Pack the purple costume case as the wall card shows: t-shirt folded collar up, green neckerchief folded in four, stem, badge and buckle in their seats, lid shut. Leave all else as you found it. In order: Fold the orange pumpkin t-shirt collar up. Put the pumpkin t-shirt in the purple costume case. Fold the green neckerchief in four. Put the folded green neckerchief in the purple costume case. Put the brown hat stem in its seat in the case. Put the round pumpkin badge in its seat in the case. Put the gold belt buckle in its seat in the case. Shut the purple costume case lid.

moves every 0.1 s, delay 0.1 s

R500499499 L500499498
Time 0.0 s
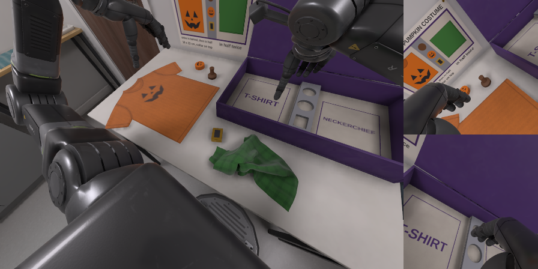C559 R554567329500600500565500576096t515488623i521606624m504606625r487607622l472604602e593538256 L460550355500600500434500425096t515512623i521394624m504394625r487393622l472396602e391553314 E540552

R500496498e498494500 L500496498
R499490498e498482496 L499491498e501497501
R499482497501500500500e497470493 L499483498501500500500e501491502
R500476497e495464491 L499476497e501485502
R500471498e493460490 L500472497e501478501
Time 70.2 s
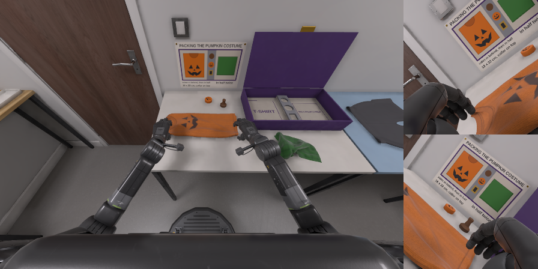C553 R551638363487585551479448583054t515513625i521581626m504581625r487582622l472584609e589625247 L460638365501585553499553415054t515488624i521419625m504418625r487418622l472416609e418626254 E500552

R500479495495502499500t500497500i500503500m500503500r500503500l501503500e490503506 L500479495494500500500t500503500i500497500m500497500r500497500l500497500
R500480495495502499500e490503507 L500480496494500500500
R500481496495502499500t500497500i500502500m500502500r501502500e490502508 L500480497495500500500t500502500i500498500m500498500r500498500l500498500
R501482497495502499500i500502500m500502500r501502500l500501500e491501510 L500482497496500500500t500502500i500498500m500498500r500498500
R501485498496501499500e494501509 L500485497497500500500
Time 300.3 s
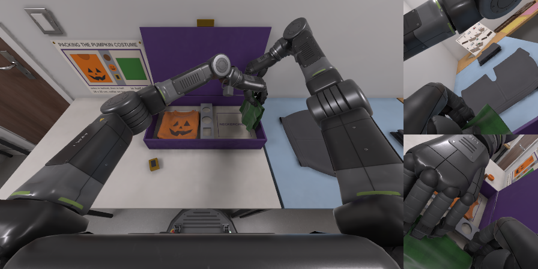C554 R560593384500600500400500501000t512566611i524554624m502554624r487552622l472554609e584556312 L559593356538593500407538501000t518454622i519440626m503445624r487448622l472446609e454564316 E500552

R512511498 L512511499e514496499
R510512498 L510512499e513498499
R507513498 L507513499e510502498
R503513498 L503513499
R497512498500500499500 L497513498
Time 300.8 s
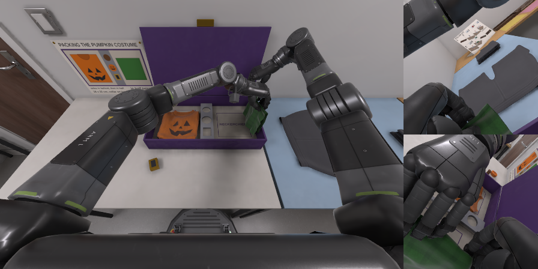C554 R565600384500600500400500501000t512566611i524554624m502554624r487552622l472554609e584558311 L564600355538593499407538501000t518454622i519440626m503445624r487448622l472446609e459564316 E500552

R491510498500500498500 L491511498
R485508498500500497500 L485509499
R482507498500500497500 L483507499
R482507498500500497500 L483507499
R483509498500500497500 L484508498
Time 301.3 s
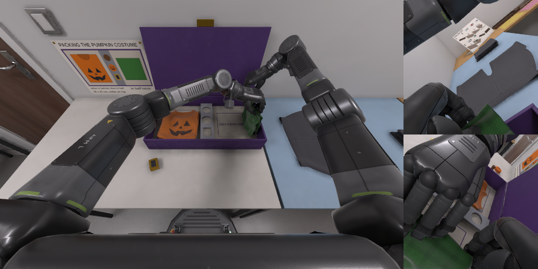C554 R561605384504600500400504501000t512566611i524554624m503554624r487552622l472554609e583562311 L559605356538593500407538501000t518454622i519440626m503445624r487448622l472446609e453567316 E500552

R486509498500500497500 L486509498
R488508499500500497500 L488508499
R490505499 L491506499
R492504498500500498500 L492504499
R495502498 L495502498
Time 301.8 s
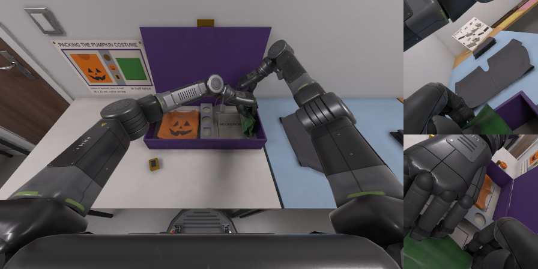C554 R555609384508600500400508501000t512566611i524554624m503554624r487552622l472554609e581564312 L554609356538593500407538501000t518454622i519440626m503445624r487448622l472446609e449570315 E500552

hold
hold
hold
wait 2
R499498499
hold
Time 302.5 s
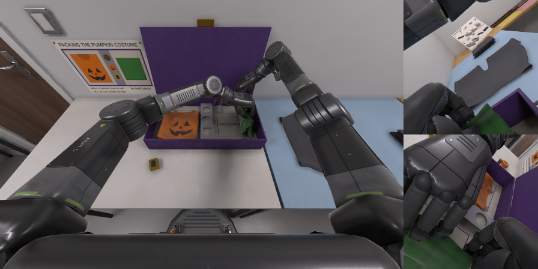C554 R554610384509600500400509501000t512566611i524554624m502554624r487552622l472554609e581564312 L553610355538593499407538501000t518454622i519440626m503445624r487448622l472446609e448571315 E500552

R499498499
hold
L499499499
hold
hold
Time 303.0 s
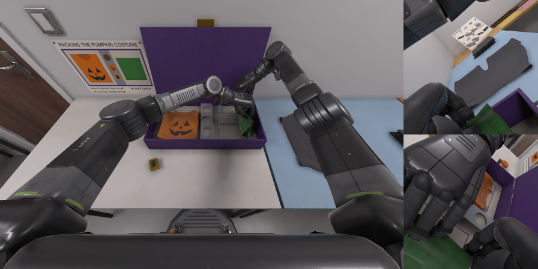C554 R555610384509600500400509501000t512566611i524554624m502554624r487552622l472554609e581564312 L553610356538593500407538501000t518454622i519440626m503445624r487448622l472446609e448571315 E500552

hold
hold
hold
R497500498 L496500499
R494503498501500499500 L494503499
R490506498501500498500 L490506499
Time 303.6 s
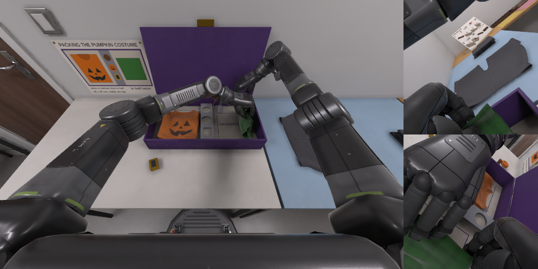C554 R554610384509600500400509501000t512566611i524554624m502554624r487552622l472554609e581565312 L552611356538593500407538501000t518454622i519440626m503445624r487448622l472446609e448571315 E500552

R488507499500500498500 L488507499
R486508499500500498500 L486509500
R485509499500500497500 L486510499
R485511498500500497500 L485511499
R485511499500500497500 L485511499
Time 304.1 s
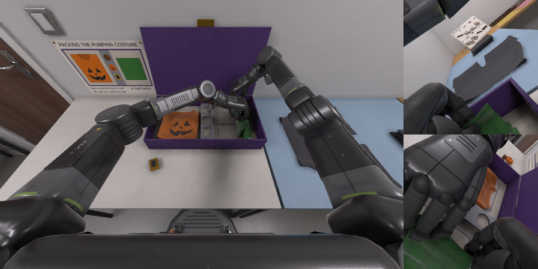C554 R548615384513599500401513501000t512566611i524554624m502554624r487552622l472554609e577567312 L546616356538593500407538501000t518454622i519440626m503445624r487448622l472446609e443575314 E500552

R485512499501500497500 L485511499
R485511499501500497500 L486511499
R486511498500500497500 L486511499
R485511498500500497500 L487512498
R485511498500500497500 L486511499
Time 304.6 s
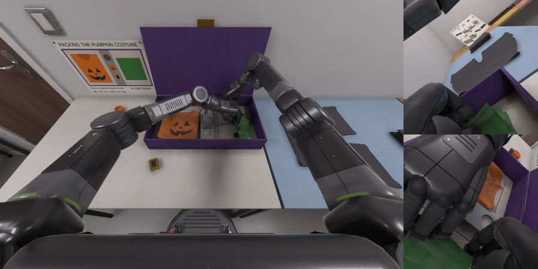C554 R541622385518598500402518501000t512566611i524554624m502554624r487552622l472554609e572569313 L540622356538593500407538501000t518454622i519440626m503445624r487448622l472446609e438579313 E500552

R486511498500500497500 L486512499
R486511499500500497500 L486511499
R486512499501500497500 L486512499
R486511499501500497500 L486512499
R486511498500500497500 L486511499e493504497
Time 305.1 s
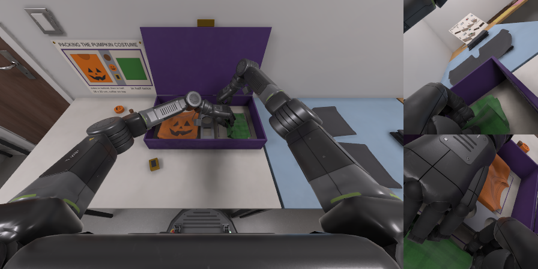C554 R535628385523597500403523501000t512566611i524554624m502554624r487552622l472554609e566570314 L533628356538593499407538501000t518454622i519440626m503445624r487448622l472446609e434583310 E500552

R487510498500500497500 L487510499
R488509498500500497500 L488509498
R491508498 L491508498
R492505499501500499500 L493505499
L496503499
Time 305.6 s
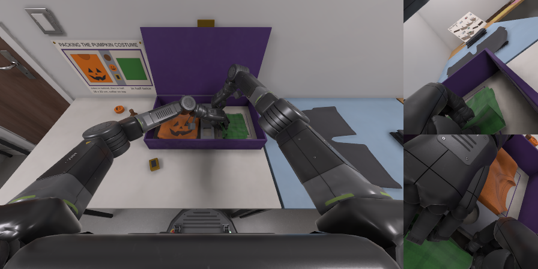C554 R530633385527596500404527501000t512566611i523554624m502554624r487552622l472554609e558570314 L528633356538593500407538501000t518454622i519440626m503445624r487448622l472446609e431585309 E500552

hold
hold
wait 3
R501499498 L501499499
hold
hold
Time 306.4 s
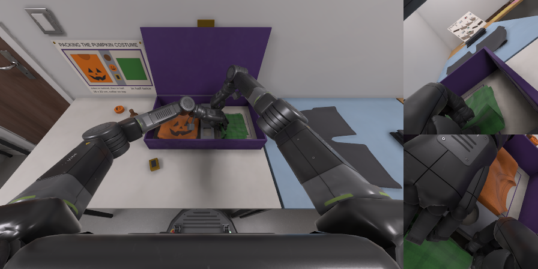C554 R530633385527596501404527501000t512566611i524554624m502554624r487552622l472554609e558570314 L528633356538593499407538501000t518454622i519440626m503445624r487448622l472446609e431585309 E500552

hold
R498499497499500500500 L499499499
R497499497 L498499499500500501500
R496499497 L496500499
R497499498500500499500
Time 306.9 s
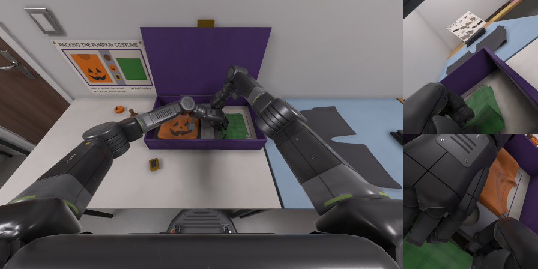C554 R529633385527596500404527501000t512566611i523554624m502554624r487552622l472554609e557570314 L527633356537593499407537501000t518454622i519440626m503445624r487448622l472446609e431585309 E500552

L498500499
R499499498
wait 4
Rt507508495i496482491m502491496 Lt503467479i501526488
Rt506495503i497490495m502496498r500503500l500503501 Lt501481489i501518493m501505497r500497500l500497500
Rt503476511i497501500m501503501r500508500l499507501 Lt498502500i502505498m501498500r500493500l500494500
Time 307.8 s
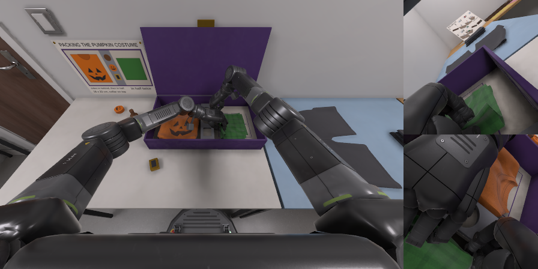C554 R528634385528596499404528501000t512566611i524553624m502554624r487552622l472554609e555570314 L527634356537593499407537501000t517454622i519440626m503445624r487448622l472446609e430585309 E500552

Rt501467513i498508502m501507502r500509500l501508500 Lt497513503i502499500m501494501r500491500l501493500
Rt501462514i497509502l500506500 Lt497514503i501498500l500493500
Rt502455515i497511502r500503500l501504500 Lt498512502m500496501l500496500
Rt504449515i496512502m502505501l500502500 Lt500504500m500499500l500498500
Rt504475505i498504500
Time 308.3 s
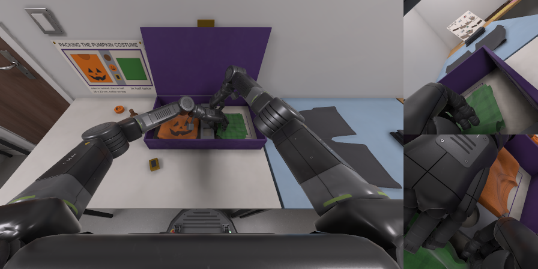C554 R528634385528596499404528501013t513534624i521562626m503560625r487561622l472563610e555570314 L527634356537593499407537501016t515469625i521439625m504438626r487438621l472437609e430585309 E500552

Rt502503499i500498500 Lt500499500
Rt500512498 Lt500499500
Rt499511499m500502500
hold
hold
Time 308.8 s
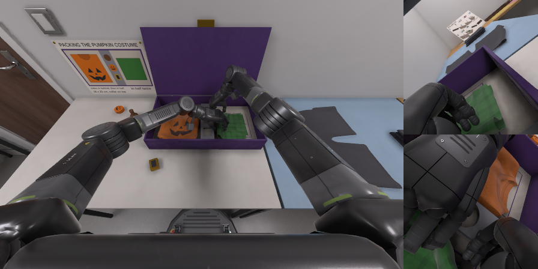C554 R528634385528596499404528501015t515531625i521562626m504560625r487562622l472564609e555570314 L527634356537593499407537501015t515468625i521438625m504438625r487438622l472436609e430585309 E500552

hold
R500498497500500502500m500503501
R500498497500500504500 L499498498
R500498497500500507500 L499498498500500501500
R500498498500500509500
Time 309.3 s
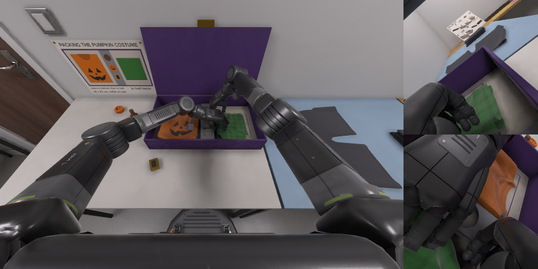C554 R528633385523597499403523501014t515532625i521562626m504561625r487562622l472564609e558571314 L527634356537593499407537501015t515468625i521438625m504438625r487438622l472436609e430585309 E500552

R501497498500500510500m500502501 L500497499500500501500
R501497498500500511500 L499497499500500501500
R501497497500500511500m500499500 L499496499
R501497497500500511500 L499497499500500501500
R500497497500500511500 L499497499501500502500
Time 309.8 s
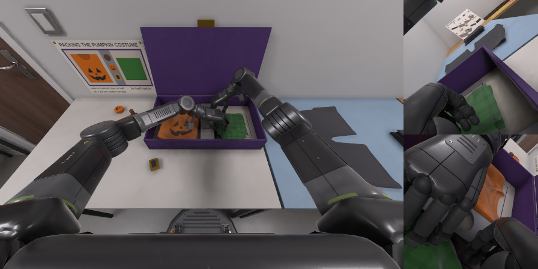C554 R528633384505600500400505501015t515532625i521562626m504562626r487562622l472564609e563574313 L526633356535594499406535501015t515468625i521438625m504438625r487438622l472436609e430584309 E500552

R500497497500500512500 L498497499
R500498497500500511500 L498497499500500501500
R499498497500500511500 L498497499500500501500
R498498497500500511500 L498496499500500502500
R498498497500500511500 L498496499
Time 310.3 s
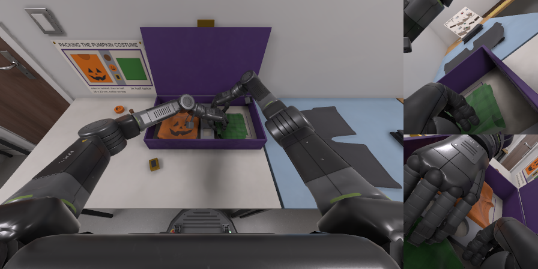C554 R527632384486599500401486501015t515532625i521562626m504562626r487562622l472564609e565576312 L525632356532595500405532501015t515468625i521438625m504438625r487438622l472436609e429582310 E500552

R498498497500500511500 L498496499500500501500
R497498496500500512500 L497496499500500501500
R495497496500500512500 L496494499500500502500
R494497495500500511500 L495493498500500503500
R495497496 L494492498
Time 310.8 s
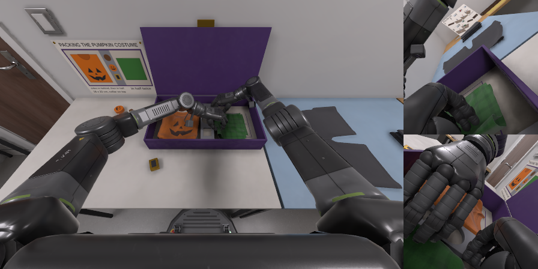C554 R524632383467594500406467501015t515532625i521562626m504562626r487562622l472564609e562574313 L524630356529596500404529501015t515468625i521438625m504438625r487438622l472436609e428580310 E500552

Re501502500 L494493498500500502500
L496495499
R500499497500500500500 L498497499
Re499500500
R500499497
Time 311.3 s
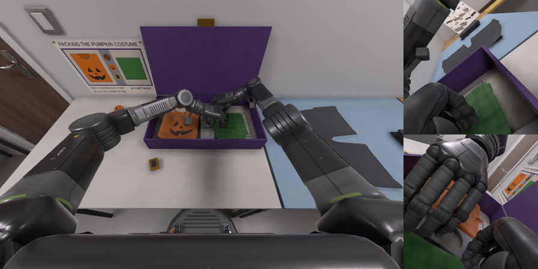C554 R524631383465594500406465501015t515532625i521562626m504562626r487562622l472564609e563574313 L522628356528596500404528501015t515468625i521438625m504438625r487438622l472436609e426578311 E500552

hold
hold
R496494498t500499500r500501500e507507497 L497494498500499501500t500501500i500499500m500499500r500499500l500498500
R492488497t500498500i500501500m500501500r500502500l500502500e515514494 L493489497500499503500t500502500i500498500m500498500r500497500l500497500
R489482496 L489482496500499504500m500498500e488481503
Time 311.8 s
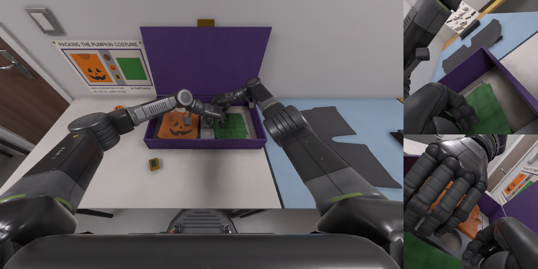C554 R522630383465594500406465501016t515531625i521562626m504562626r487563622l472564609e565577312 L521626355526596500404526500016t515469625i521437625m504437625r487437622l472435609e425576311 E500552

R488478495i500502500m500502500 L486478494500499505500t500502500i500498500m500498500
R489474495501500499500t500499500r500502500l500501500 L482474493500498506500t500502500i500498500m500498500r500499500l500498500
R492472494l500501500 L480473492500497506500t500502500m500498500r500499500
R496470494500503496500t500498500i500502500m500502500r500502500l500502500 L479474492500495505500t500502500i500498500m500498500r500498500l500498500
R500470494499505494500 L478475491499492504500t500502500m500498500l500498500
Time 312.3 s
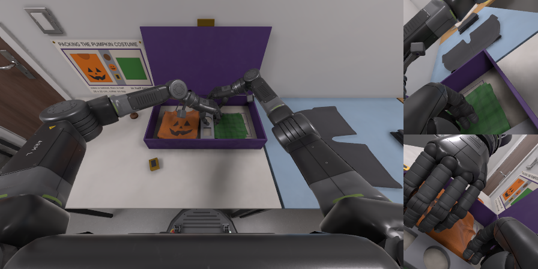C554 R518618381468595501405468502020t515530625i521564626m504564626r487565622l472567609e573580309 L512615353518598501402518496022t515472625i521435625m504434625r487434622l472432609e416565311 E500552

R504471493499506492500t500497500i500502500m500502500r500502500l500502500 L477476490499490504500t500503500i500497500m500497500r500497500l500497500
R507471492499506491500t500499500r500501500 L476476490499489503500t500502500m500498500l500498500e477474492
R512471492499506491500t500498500i500502500m500502500r500502500l500502500 L476477490499489503500t500503500i500497500m500497500r500497500l500497500
R515471491499506491500 L476478490499490503500l500498500
R518473491499505492500t500497500i500502500m500502500r500502500l500502500 L476480490499490503500t500503500i500497500m500498500r500497500l500497500
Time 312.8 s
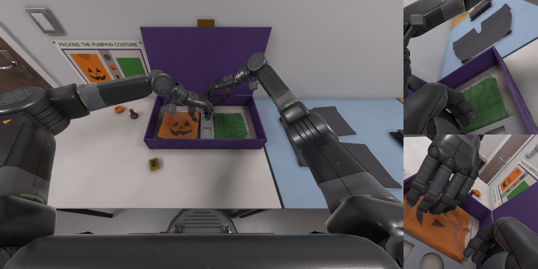C554 R523604378482598502402482512025t515527625i521567626m504567626r487568622l472570609e583577308 L500604349512599502403512478030t514476625i521431625m504430625r487430622l472428609e403553307 E500552

R519475491500505493500t500499500 L478482491500491503500
R518480493500504494500t500498500i500502500m500502500r500502500l500502500 L482487492500493502500m500498500
R515485494499503495500 L486490493500495502500
R509491496 L492494496499497501500
hold
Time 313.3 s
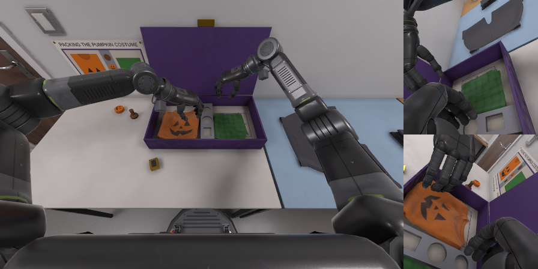C554 R531596375492600501402492519030t515524625i521569626m504570626r487570622l472572609e589573307 L492598346508600503406509467034t514477625i521429626m504428625r487428622l472426609e396548302 E500552

L500499499
hold
hold
hold
R503501498500503500500t500499500i500501500m500501500r500501500l500501500e506499498 L496498499500498500500t501501500l500499500
R505503497500506500500 L492497499500496501500i500499500r500499500
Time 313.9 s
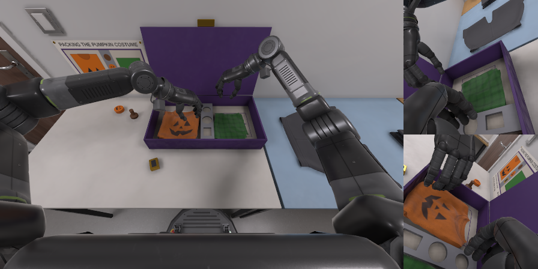C554 R531596375492600501402492520031t515524625i521570626m504570626r487570622l472572609e590573306 L491598346508600503406509466034t515478625i521429626m504428625r487428622l472426609e396548302 E500552

R509505496500510499500t500497500i500502500m500502500r500502500l500503500 L488496499500493501500
R510507495500512499500t501499500m500501500r500501500l500501500 L484496499500491501500t500502500i500498500m500499500r500498500l500499500
R512510495500514499500t501496500i500504500m500504500r500504500l501504500 L480496499499490501500e488493489
R512512495499516499500t500499500i500501500m500501500r500501500l501501500 L477496500499489501500m500498500l500498500e488492488
R513512495499517499500t500495500i500504500m500505500r500505500l500505500 L476496500499489501500t500501500m500499500
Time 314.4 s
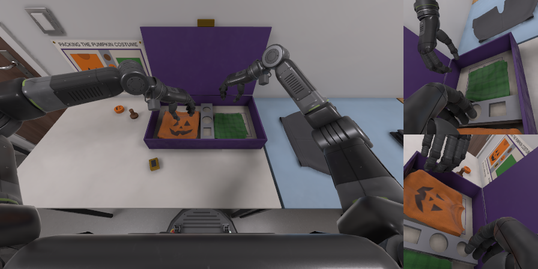C554 R536600373494600502408493540038t515521625i521573626m504573626r487574622l473576609e598576301 L483597346506600503412507453038t515480625i521426626m504427625r487426622l472424609e390545297 E500552

R512512495499516499500t500499500i500501500m500501500r500501500l500501500 L474497500499489501500t500501500i500499500m500499500r500499500
R511513495499516498500t500494500i500505500m500505500r500505500l500505500 L473498499499489502500t500501500
R510513496499516498500t500499500i500501500m500501500r500501500l500501500 L472497500499488502500t500502500i500499500m500499500r500499500l500499500
R510513496499517499500t500494500i500506500m500506500r500506500l500506500 L471497500499488502500m500499500
R509513495500517499500t500499500i500501500m500501500r500501500l500501500 L471498500499489501500i500499500m500498500r501499500l500499500
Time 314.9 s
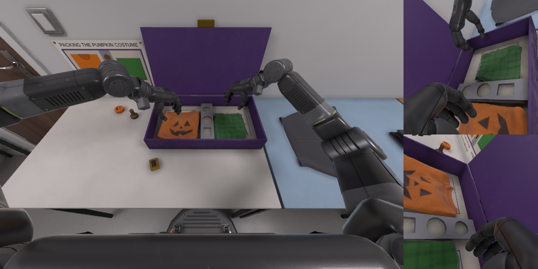C554 R541607372496600502423496564047t515516625i521578626m504578626r487579622l472581610e604580295 L470596347503600502423504436041t515481625i521425626m504425625r487425622l472423609e383544289 E500552

R509514495500517498500t500494500i500506500m500506500r500506500l500505500 L470499500499489501500m500499500
R507513496499516498500t500498500i500501500m500501500r500501500l500501500 L470498500499489501500t500501500i500498500m500499500r500498500l500498500
R507514496499516499500t500493500i500506500m500506500r500506500l501503500 L469498501499488502500e488498483
R505514496499516499500t500498500i500502500m500502500r500502500l500502500e504506493 L468499501499488502500t500502500m500499500e489497483
R505516495499515499500t500495499i500505499m500505499r500505500l501503500 L468499501499488501500e489500482
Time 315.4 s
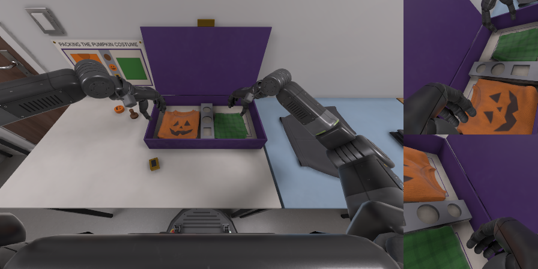C554 R545614369499600501444499583060t515509625i521584626m504584626r487585622l473586610e608583290 L454595347501600501437501423044t515483624i522423626m504424626r487423622l472421609e377543280 E500552

R504513497500514499500l500502500 L467498501499487501500i499499500m500499500r500499500l501499500e489500481
R504517495500512499500t500497500l500503499 L465501500499485501500e489502480
R503515496500510500500i500501500m500501500 L464499501500484501500t500501500i500499500m500499500r500499500l500499500e489501479
R503516496500509500500 L462500501500484500500
R503517497500509500500 L461502502500484500500t500501500i500499500m500499500r500499500l500499500
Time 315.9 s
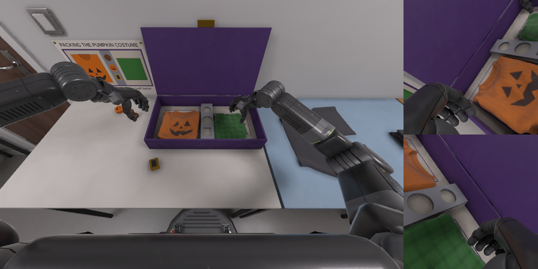C554 R547623368500600500461500592067t515506625i521587625m504588625r487588622l473590609e608587288 L437596349500600500458500409047t515484624i521422626m504422626r487422622l472420609e371545271 E500552

R503517497500510500500 L460502502500484500500
R503517497500510500500 L460502502500484501500t500501500i500499500m500499500r500499500
R502516497500509500500 L461502502500485501500
R501515497500508500500 L465502502500487500500i500499500m500499500r500499500l500499500
R501512497500506500500 L471501501501489500500
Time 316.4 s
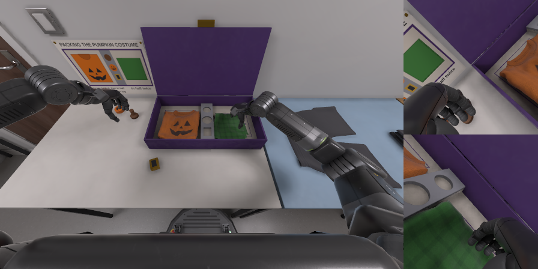C554 R548631367500600500476500597067t515506625i521587625m504588625r487588622l472590609e607592285 L418598351500600500482500402049t514485624i521421626m504421626r487421622l473419609e368547262 E500552

R501509498501505500500 L478501501501492500500
R501504499 L488500500500495501500
R500502499500501500500
R501500499
hold
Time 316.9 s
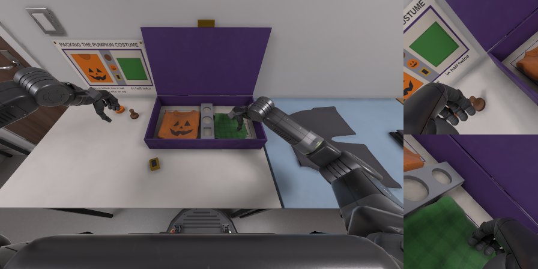C554 R548634367500600500481500598067t515506625i521587625m504588625r487588622l472590609e606593285 L412598351500600500490500400049t514485624i521421626m504421626r487420622l473418609e367547260 E500552

hold
hold
hold
R501499500 L502498499
hold
R501499500
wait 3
R501500499
R501501499
R501502499
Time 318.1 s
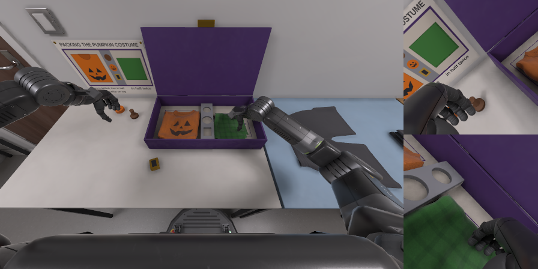C554 R548634367500600500481500598067t515506625i521587625m504588625r487588622l472590609e606593285 L412598351500600500490500400049t514485624i521421626m504421626r487420622l473418609e367547260 E500552

hold
R501501500
R501501500
hold
R500501499
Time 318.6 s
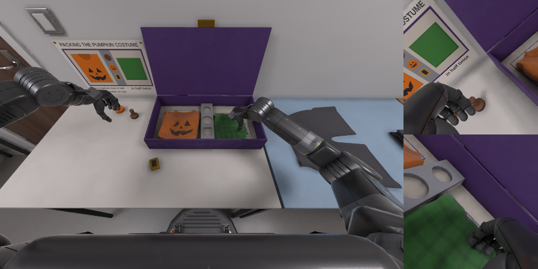C554 R548635367500600500481500598067t515506625i521587625m504588625r487588622l472590609e606594285 L412598351500600500490500400049t514485624i521421626m504421626r487420622l473418609e367547260 E500552

R500501499
R501501499
R503501500
R505501501
R506501501
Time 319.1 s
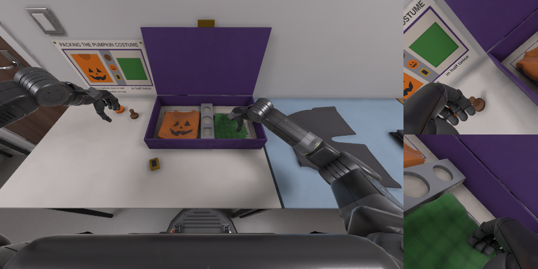C554 R549636367500600500481500598067t515506625i521587625m504588625r487588622l472590609e606594284 L412598351500600500490500400049t514485624i521421626m504421626r487420622l473418609e367547260 E500552

R506501502
R507501502
R508501503
R508501502
R507501502
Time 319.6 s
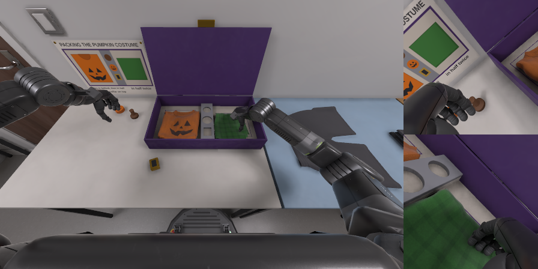C554 R552637369500600500481500598067t515506625i521587625m504588625r487588622l472590609e607593284 L412598351500600500490500400049t514485624i521421626m504421626r487420622l473418609e367547260 E500552

R505501501 L501499500
R504500501t499501499
hold
Rm501500501
Rt500501500
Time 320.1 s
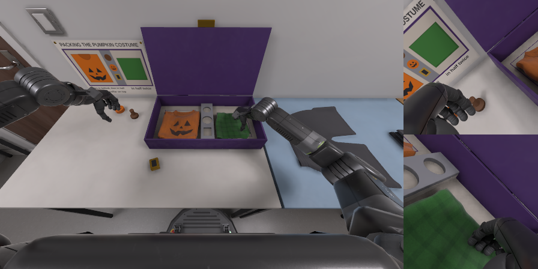C554 R553637369500600500481500598066t515506624i521587625m504587625r487588622l472590609e607593284 L412598351500600500490500400049t514485624i521421626m504421626r487420622l473418609e367547260 E500552

hold
hold
R501494499 L499499500500499500500
R501486499t500499501i500501500m499501500r500501500 L496499500500498500500
R501476500 L492499500500496500500
R500470499t500499500l500501500 L489498500500494499500
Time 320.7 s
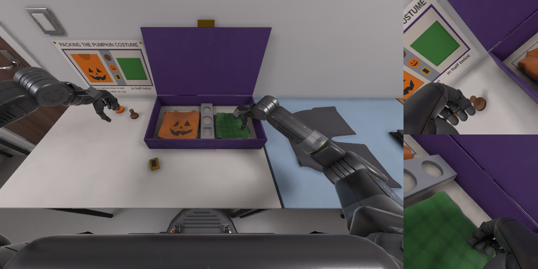C554 R553632369500600501481500598067t515506625i521588625m504588626r487588622l472590609e608591284 L410598351500600500493500400049t514485624i521421626m504421626r487420622l473418609e367547260 E500552

R500466498 L486499500500493499500
R501463496500499500500 L484500500500493500500
R502462491500498500500 L483501500500492501500
R503461485500497500500 L482502501500492500500
R504463480500497500500 L482503501500492500500
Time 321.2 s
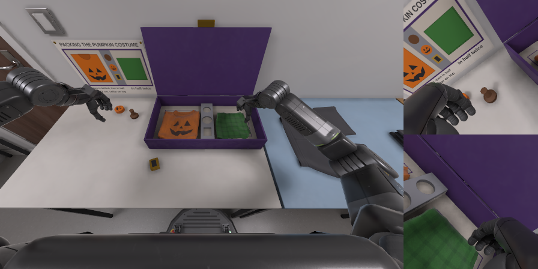C554 R554615366500600501479499598068t515506624i521588625m504588626r487589622l472591609e611585286 L402599352501600500506500400049t514485624i521421626m504421626r487420622l473418609e367548258 E500552

R504466476499497500500 L482504500500492500500
R504470474499497500500 L483504500501492501500
R505473474499497500500 L484504500501493500500
R506478471500496500500 L485504500500494500500
R507481469500496500500 L486503500500495500500
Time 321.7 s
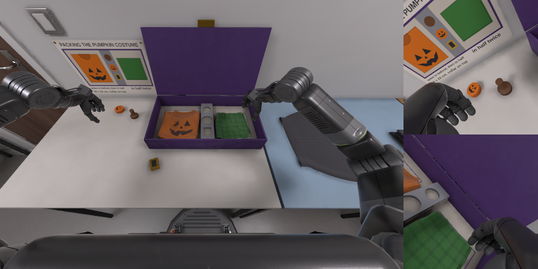C554 R555601354500600501473500596068t515506624i521588625m504588626r487589622l472591609e618580282 L394602353501600500518500402049t514485624i521421626m504421626r487420622l473418609e366549256 E500552

R507484467499496501500e519487482 L488502501500496501500
R507487469499496501500 L490502501500496500500
R506490473499496500500 L493502501500497500500
R505494479 L495502500500498500500
R503496488 L497501500
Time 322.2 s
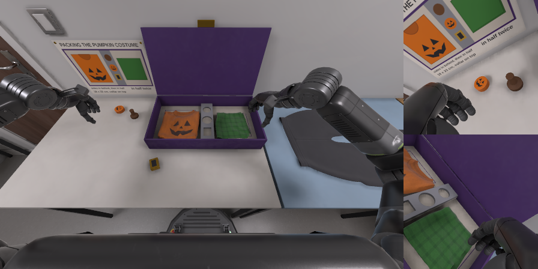C554 R558595341500600500467500595068t515506624i521588625m504588626r487589622l472591609e625575274 L389603354501600500524500403049t514485624i521421626m504421626r487420622l473418609e366549256 E500552

R502499495 L499500500500499500500
L500499500
hold
hold
hold
B500501499
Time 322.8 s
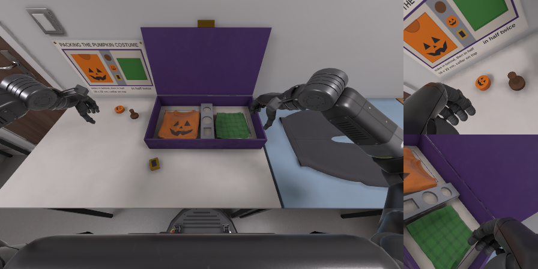C554 R558595339500600500467500595068t515506624i521588625m504588626r487589622l472591609e626574273 L388603354501600500524500403049t514485624i521421626m504421626r487420622l473418609e366549256 E500552

B500505490
B501511473
B502519455
B503525443
B503527439
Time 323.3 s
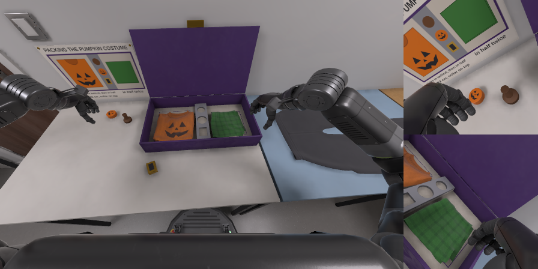C554 R558595339500600500467500595068t515506624i521588625m504588626r487589622l472591609e625574273 L388603354501600500524500403049t514485624i521421626m504421626r487420622l473418609e365549256 E500552

B503526441
B502521451
B501513468
B500505486
hold
